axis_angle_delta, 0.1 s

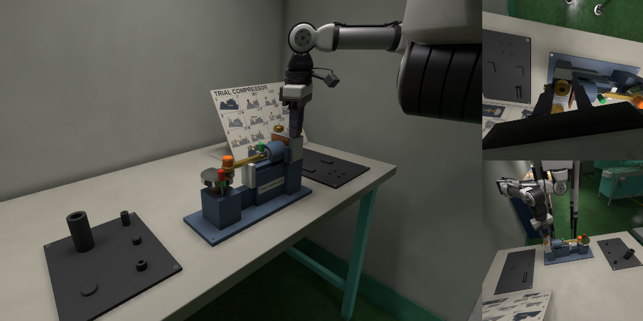R 591 -112 189, 0 0 -100, -45 89 0, 36. Base. Camera 123 402 382, 75 -54 -38, -59 -81 -2

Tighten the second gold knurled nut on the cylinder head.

position: 0.0 0.0 -0.1; rotation: -0.01 0.01 1.00 29.5
